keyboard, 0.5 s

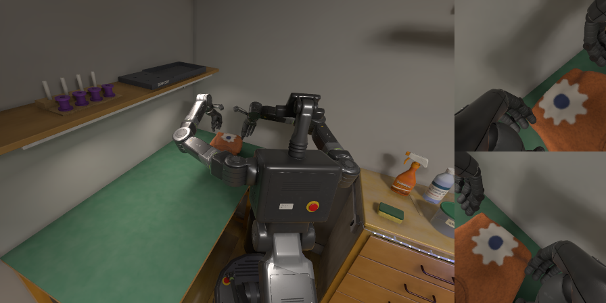R 147 627 1215, -18 98 -8, 13 10 99, 35, tips 15 22 124, 21 72 125, 4 72 125, -12 72 122, -28 74 109. L -17 625 1285, 4 100 -9, -52 -5 -85, 34, tips 15 -22 124, 21 -71 125, 4 -72 125, -12 -72 122, -28 -74 109. Base. Camera 776, 4 52 85, 100 -8 0

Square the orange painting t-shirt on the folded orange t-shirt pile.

R> a17 r2 s44 i4 q2 l3 L> a16 r2 s40 i2 e1 l1 x1
